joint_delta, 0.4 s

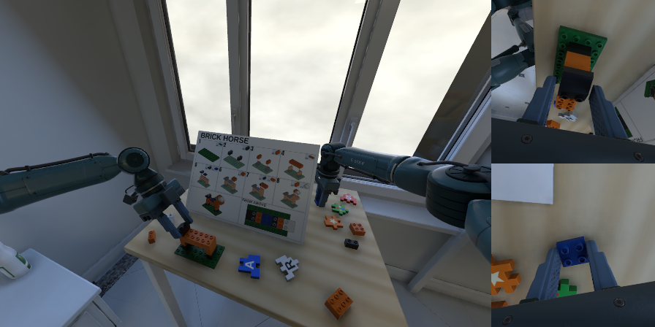R joints 94 24 -112 45 -74 78 -72, 627 -265 14, 1 -1 -100, 100 1 1, 31. L joints 93 59 -95 103 119 -76 -66, 423 190 83, -16 -47 -87, 96 -29 -2, 41. Torso joints 231. Base. Camera 120 4 446, 88 4 -48, 4 -100 0

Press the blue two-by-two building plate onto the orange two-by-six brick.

R512509504511503509501469 L511501508501507486508500 B500500500
